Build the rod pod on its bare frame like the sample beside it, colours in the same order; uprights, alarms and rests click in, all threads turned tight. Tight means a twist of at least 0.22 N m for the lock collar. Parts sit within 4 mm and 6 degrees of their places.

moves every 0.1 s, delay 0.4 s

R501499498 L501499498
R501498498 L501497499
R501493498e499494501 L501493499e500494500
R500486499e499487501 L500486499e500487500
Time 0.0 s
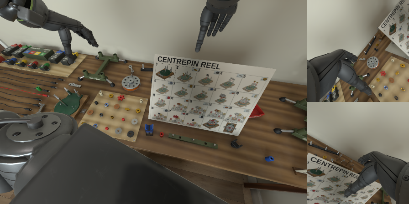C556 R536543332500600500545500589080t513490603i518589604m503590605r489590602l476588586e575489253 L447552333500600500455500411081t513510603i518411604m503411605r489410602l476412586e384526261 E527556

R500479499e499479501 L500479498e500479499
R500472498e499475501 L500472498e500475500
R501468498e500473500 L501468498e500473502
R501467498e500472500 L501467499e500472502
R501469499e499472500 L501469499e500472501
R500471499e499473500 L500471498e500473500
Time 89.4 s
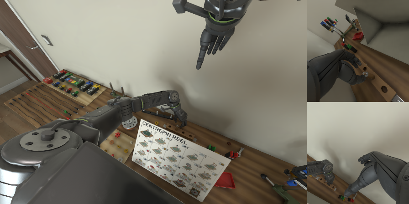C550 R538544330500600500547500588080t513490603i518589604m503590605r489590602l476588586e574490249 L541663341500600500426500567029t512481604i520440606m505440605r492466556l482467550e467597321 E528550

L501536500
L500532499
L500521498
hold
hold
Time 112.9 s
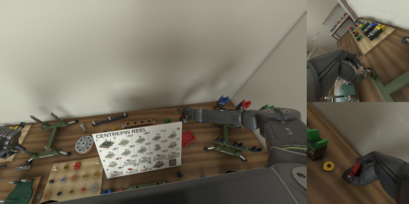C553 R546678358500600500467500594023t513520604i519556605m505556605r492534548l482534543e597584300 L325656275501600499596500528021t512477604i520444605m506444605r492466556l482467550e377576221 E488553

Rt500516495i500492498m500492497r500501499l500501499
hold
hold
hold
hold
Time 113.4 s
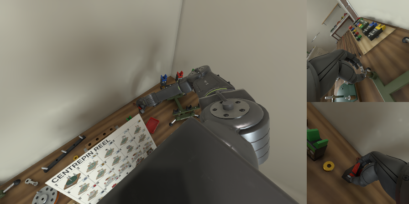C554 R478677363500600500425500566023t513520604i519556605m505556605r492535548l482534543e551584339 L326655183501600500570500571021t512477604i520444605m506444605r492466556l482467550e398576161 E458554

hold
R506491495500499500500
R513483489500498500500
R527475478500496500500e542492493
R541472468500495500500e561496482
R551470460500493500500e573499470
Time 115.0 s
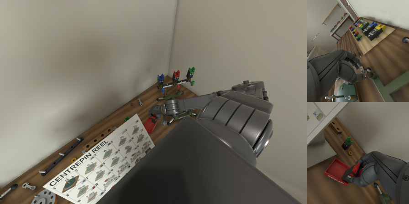C555 R505662334499600499414500551023t512520604i520556605m505556605r492535547l482535542e590583317 L327655180501600500569499573021t512477604i520444605m506444605r492466556l482467550e399576160 E457554

R507522482e496514465
R503512492e497507484
Re499502494
hold
hold
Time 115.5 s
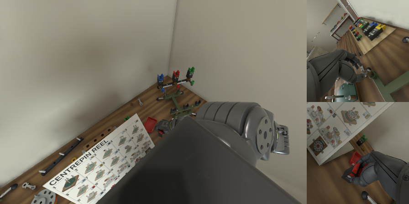C554 R514672316500600500413500549023t513520604i520556605m505556605r491536547l482535542e598596283 L327655180501600500569499573021t512477604i520444605m506444605r492466556l482467550e399576161 E457554

hold
R501500500
R500502501
R500504501500501501500
R501505501e496505493
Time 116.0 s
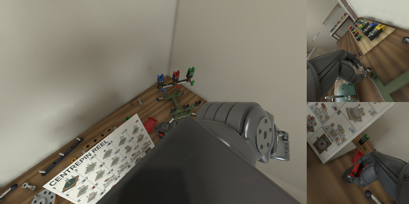C554 R515674314500600500413500549023t513520604i520556605m505556605r491536547l482535542e598598278 L327655180501600500569500573021t512477604i520444605m506444605r492466556l482467550e399576160 E457554

R501506500500502501500e496506491
R501506500e496505493
R501505500e497504497
R501505500
R501504500
hold
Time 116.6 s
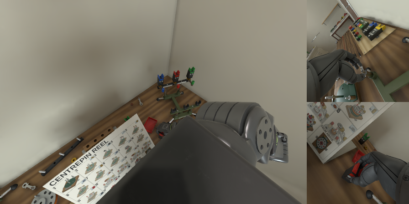C554 R515676314499600500414500550023t513520604i520556605m505556605r491536547l482535542e597599276 L327655180501600500569500573021t512477604i520444605m506444605r492466556l482467550e399576160 E457554

R501500500
hold
hold
hold
hold
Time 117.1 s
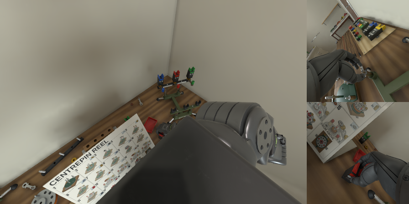C554 R515677314499600500414499551023t513520604i520556605m505556605r491536547l482535542e596600276 L327655180501600500569499573021t512477604i520444605m506444605r492466556l482467550e399576160 E457554

hold
R501500500500499500500t502513497i499494498m500494498
Rt501504499i500498499m500498499
Rt500499500i500501500m500501500
R501499500t499499500i500501500m500501500
R501492500500501500500t499498500i500502500m500502500
R501483500t500498500i500502500m500502500
R501472500t500495500i500506500m500507500r500499501l500500501
R502466500t500494500i500507500m500508500r500500503l500499503
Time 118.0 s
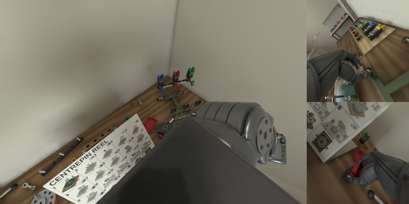C554 R515677314499600500414499550026t513518604i520557605m506557605r491536547l482535542e596600276 L327655180501600500569499573021t512477604i520444605m506444605r492466556l482467550e399576160 E457554

R501473500t500496500r500499503l500498505
Ri500503500r501497504l500499503
R501495500r500499504
Rr500500504l501500501
hold
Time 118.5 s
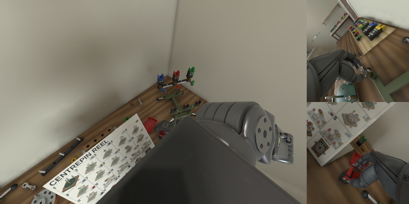C554 R515669314499600500414500551039t513513604i520564605m506565605r491536549l481534544e598597276 L327655180501600500569499573021t512477604i520444605m506444605r492466556l482467550e399576160 E457554

Rr500500502l500500501
Rl500500501
Rl500500501
R501501500l500500501
Rl500500501
hold
Rl501500501
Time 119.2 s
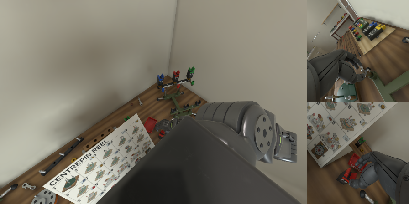C554 R515666314499600500414500551041t513512604i520566605m506566605r492534555l482533548e600595277 L327655180501600500569500573021t512477604i520444605m506444605r492466556l482467550e399576160 E457554

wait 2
L505488513500505500500t500505500i500495500m500495499
L510479528500512500500m500495499
L517479548500521500500m500496500
L522489561500527500500
L522505561501527500500l500500501
L518518552501522500500
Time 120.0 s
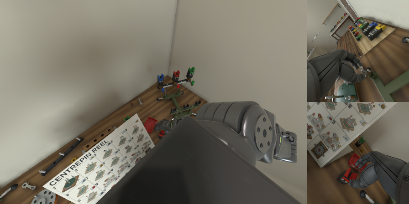C554 R515666314499600500414500551041t513512604i520566605m506566605r492534555l482533550e600595277 L327655181501600500569499572022t512478604i520443605m506443605r492466556l482467550e399575160 E457554

L512518533501514500500
hold
L503503505
hold
hold
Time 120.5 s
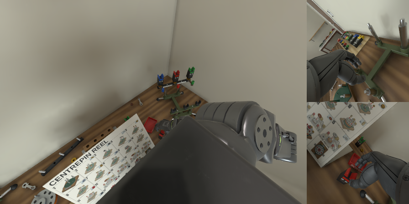C554 R515666314499600500414500551041t513512604i520566605m506566605r492534555l482533550e599595277 L334652202501600499589500546030t512482604i520439605m506439605r492466556l482467550e399576160 E457554

hold
R501490500
R501480500
R501472500
R501472500
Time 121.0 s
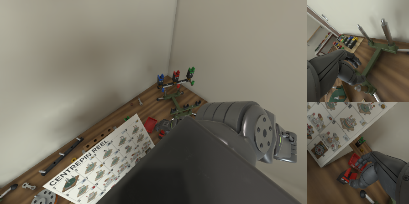C554 R515666314499600500414500551041t513512604i520566605m506566605r492534555l482533550e600595277 L336655207501600500591499541030t512482604i520439605m506439605r492466556l482467550e399578162 E457554

R501480500
R501489500
hold
hold
hold
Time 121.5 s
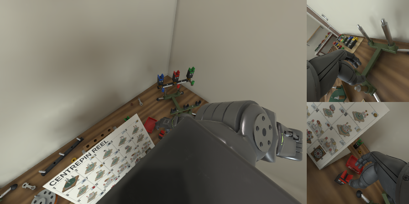C554 R515659314499600500414499551041t513512604i520566605m506566605r492534555l482533550e602592278 L336655207501600500591499541030t512482604i520439605m506439605r492466556l482467550e399578162 E457554

B500500499
B497503490
B493507474
B488512456
B484516442
B481518435
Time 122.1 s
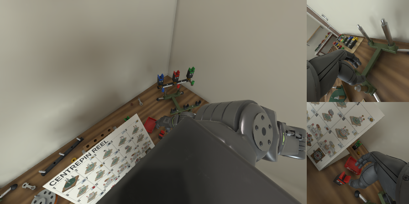C554 R515656314499600500414500551041t513512604i520566605m506566605r492534555l482533550e603591278 L336655207501600500591499541030t512482604i520439605m506439605r492466556l482467550e399578162 E457554

L500500498 B481518433
B483517439
B487514450
B491509467
B496504485
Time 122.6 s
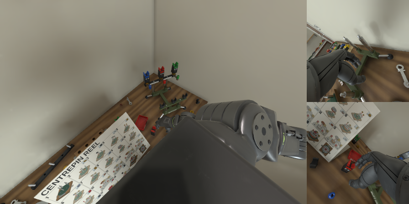C555 R515656314499600500414500551041t513512604i520566605m506566605r492534555l482533550e603590278 L336655206501600500591499541030t512482604i520439605m506439605r492466556l482467550e399578161 E457554

hold
hold
hold
hold
hold
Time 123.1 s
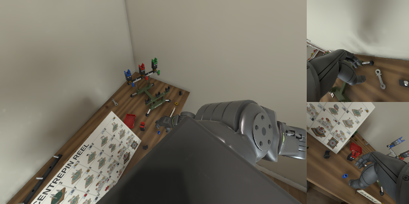C554 R515656315499600500414499551041t513512604i520566605m506566605r492534555l482533550e603591279 L336655207501600500591499541030t512482604i520439605m506439605r492466556l482467550e399579163 E457554

E502500
E517500
E545500
E579500
E611500
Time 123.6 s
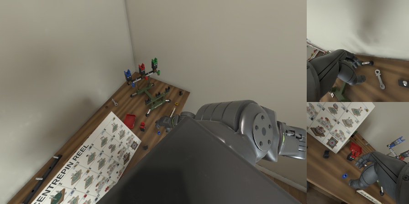C554 R515656314499600500414500551041t513512604i520566605m506566605r492534555l482533550e602591278 L336655206501600500591499541030t512482604i520439605m506439605r492466556l482467550e399579162 E457554

E633500
E641500
E635500
E614500
E582500
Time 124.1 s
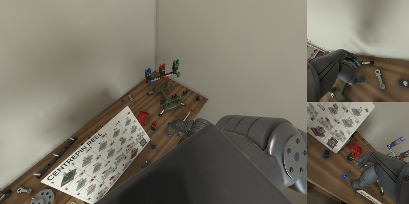C554 R536656308499600500430500571041t513512604i520566605m506566605r492534555l482533550e611591251 L335655250501600500599499516030t512482604i520439605m506439605r492466556l482467550e385579190 E472554

hold
hold
hold
hold
hold
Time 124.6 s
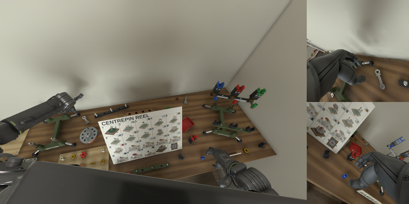C554 R575656272499600500488500599041t513512604i520566605m506566605r492534555l482533550e600591181 L380655348500600499588499453030t512482604i520439605m506439605r492466556l482467550e384579270 E509554

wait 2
R504490508500499500500
R508479518500497500500
R513464531500495500500
R517455540500494500500
R519449545500493500500e556472551
